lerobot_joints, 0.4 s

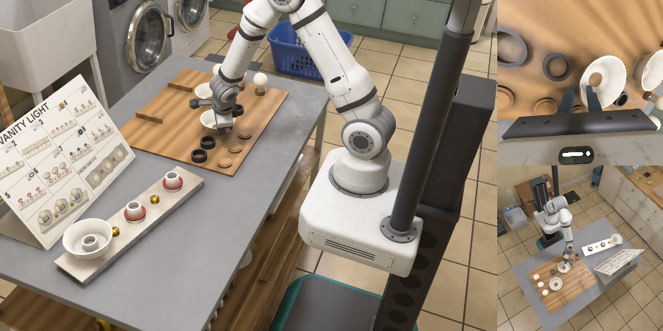R joints 6 32 124 -66 19 22, 535 -113 51, 23 -32 -92, 53 -75 39, 23. Torso joints 552. Base. Camera -62 1081 1015, 29 -71 -64, -92 -40 2
{"j1.pos": 5.7, "j2.pos": 32.1, "j3.pos": 124.5, "j4.pos": -66.3, "j5.pos": 18.9, "j6.pos": 21.5, "grip.pos": 21, "t1.pos": 552.1, "forward.pos": 0.0, "left.pos": 0.0, "turn_left.pos": 0.0}

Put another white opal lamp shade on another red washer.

{"j1.pos": 6.0, "j2.pos": 33.5, "j3.pos": 124.1, "j4.pos": -69.2, "j5.pos": 18.4, "j6.pos": 24.2, "grip.pos": 21, "t1.pos": 552.1, "forward.pos": 0.1, "left.pos": 0.0, "turn_left.pos": 0.0}
